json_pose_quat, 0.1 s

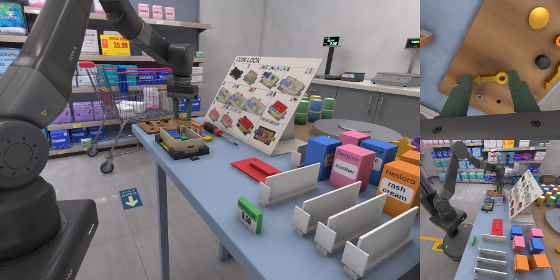R 402 480 38, 0 1 -100, -86 51 0, 44. Base. Camera 370 -440 266, 14 93 -33, 99 -14 3
{"arm": {"position": [0.402, 0.480, 0.038], "rotation": [0.002, -0.494, 0.869, 0.002], "gripper": 0.044}, "base": [0.000, 0.000, 0.000]}

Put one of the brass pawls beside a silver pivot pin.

{"arm": {"position": [0.402, 0.462, 0.065], "rotation": [0.002, -0.464, 0.886, 0.002], "gripper": 0.034}}
